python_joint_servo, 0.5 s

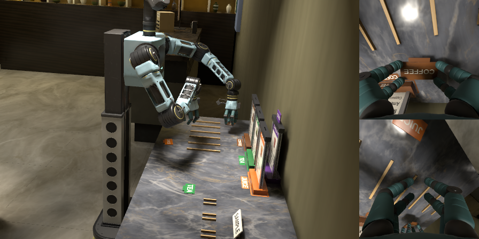R joints 30 16 -70 118 40 -96 -48, 271 57 108, -4 25 -97, -63 75 22, 19, tips 18 -18 131, 19 18 131, -19 18 131, -19 -18 132. L joints 78 44 -109 85 -91 55 117, 499 207 54, 2 -16 -99, 24 96 -15, 57, tips 18 37 120, 19 -36 119, -19 -36 119, -19 37 120. Torso joints 734. Base. Camera 395 -1825 782, -9 94 -34, 99 11 5
right.servo_j([0.516, 0.277, -1.223, 2.051, 0.695, -1.673, -0.833])
right.gripper.move(0.019)
right.move_thumb(0.018, -0.018, 0.131)
right.move_index(0.019, 0.018, 0.131)
right.move_middle(-0.019, 0.018, 0.131)
right.move_ring(-0.019, -0.018, 0.132)
left.servo_j([1.355, 0.765, -1.895, 1.475, -1.580, 0.963, 2.033])
left.gripper.move(0.057)
left.move_thumb(0.018, 0.037, 0.120)
left.move_index(0.019, -0.036, 0.119)
left.move_middle(-0.019, -0.036, 0.119)
left.move_ring(-0.019, 0.037, 0.120)
torso.move(0.734)
base.move(0.000, 0.000, 0.000)

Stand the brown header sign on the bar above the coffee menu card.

right.servo_j([0.545, 0.434, -0.710, 2.069, 1.151, -1.612, -0.816])
left.servo_j([1.325, 0.963, -1.737, 1.708, -1.373, 0.874, 1.351])
left.gripper.move(0.042)
left.move_thumb(0.018, 0.030, 0.119)
left.move_index(0.019, -0.025, 0.117)
left.move_middle(-0.019, -0.025, 0.117)
left.move_ring(-0.019, 0.025, 0.117)
